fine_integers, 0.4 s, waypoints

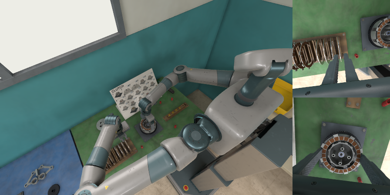R 427 244 95, 0 0 -100, -100 2 0, 114. L 390 461 184, 0 -4 -100, -1 -100 4, 16. Base. Camera -1 473 1065, 53 -30 -80, -57 -82 -8
42729,24386,9466,-22015,22411,-9,11362,38974,46067,18407,31001,-110,53,1614,0,0,0

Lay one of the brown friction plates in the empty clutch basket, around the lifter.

42720,24419,9491,-22014,22415,-5,10363,38869,46397,16169,31394,-144,-10,1614,8,2,-1
